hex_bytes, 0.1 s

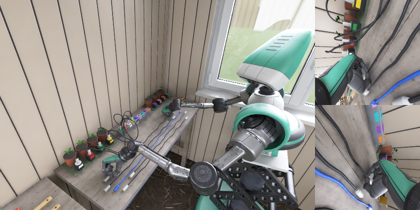R 116 733 1108, 34 81 47, -87 7 50, 0, tips 18 41 106, 19 54 107, 6 45 63, -10 41 57, -22 41 51. L -214 732 537, -25 81 -54, 85 -8 -52, 0, tips 18 -41 106, 19 -54 108, 7 -44 63, -10 -41 57, -22 -41 52. Base. Camera 734, 2 50 87, 100 -3 0

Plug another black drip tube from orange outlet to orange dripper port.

7E88027E1800800800FFF80080080080080080080080080080780D7F78008008007E68057DC800800800FFF800800800800800800800800800800800800800800800800800800
